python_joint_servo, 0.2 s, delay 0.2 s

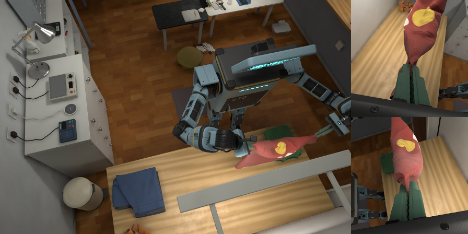R joints 102 39 -41 84 115 -102 -26, 447 -187 1392, 6 71 -70, 100 -8 1, 2. L joints 75 44 -25 100 109 -92 -25, 449 199 1299, 14 -81 -57, -99 -17 0, 2. Torso joints 516. Base. Camera 705 -596 2414, -42 10 -90, 24 97 -1
right.servo_j([1.774, 0.687, -0.714, 1.460, 2.011, -1.781, -0.448])
right.gripper.move(0.002)
left.servo_j([1.313, 0.770, -0.431, 1.739, 1.904, -1.603, -0.436])
left.gripper.move(0.002)
torso.move(0.516)
base.move(0.000, 0.000, 0.000)

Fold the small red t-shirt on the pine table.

right.servo_j([1.854, 0.591, -0.693, 1.381, 2.024, -1.756, -0.379])
right.gripper.move(0.000)
left.servo_j([1.090, 0.794, -0.350, 1.828, 1.922, -1.463, -0.529])
left.gripper.move(0.000)
